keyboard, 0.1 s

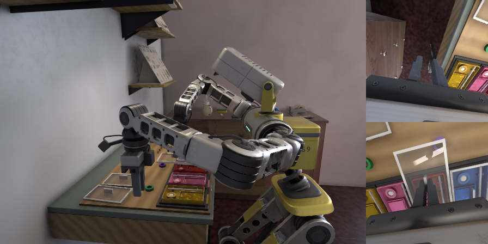R -39 388 985, -14 99 2, 15 0 99, 4. L -129 337 599, 0 100 0, 15 0 99, 22. Base. Camera 479, 0 24 97, 100 2 0

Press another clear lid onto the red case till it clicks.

R> d19 f5 s3 x4
